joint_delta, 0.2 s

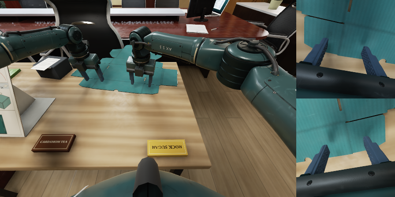R joints 93 -1 -96 52 -89 81 -117, 587 31 39, 14 4 -99, -16 -98 -6, 70. L joints 98 33 -105 59 103 -76 14, 624 259 38, 12 -8 -99, -17 -98 6, 69. Torso joints 265. Base. Head 0 44. Camera 111 0 396, 72 0 -69, 0 -100 0

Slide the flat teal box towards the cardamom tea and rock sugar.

R484494493489492485497500 L493495479490511522492500 E501500
